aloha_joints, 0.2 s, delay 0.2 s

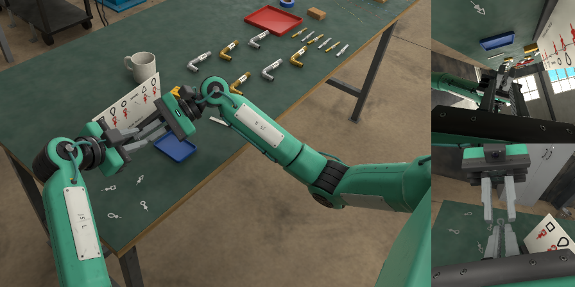R joints 33 22 -10 89 -100 72 -82, 712 -178 112, 41 84 -35, 84 -20 51, 7. L joints 55 -3 -34 62 -96 73 95, 703 -158 136, -5 -91 -40, 88 -23 41, 24. Torso joints 618. Camera 215 278 761, 38 -60 -71, -82 -56 4
[0.964, -0.048, -0.595, 1.075, -1.683, 1.268, 1.655, 0.21, 0.582, 0.387, -0.167, 1.552, -1.741, 1.250, -1.428, 0.07, 0.618]

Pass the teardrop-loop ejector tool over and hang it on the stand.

[0.964, -0.030, -0.591, 1.095, -1.675, 1.280, 1.664, 0.21, 0.569, 0.404, -0.155, 1.578, -1.752, 1.244, -1.378, 0.07, 0.618]
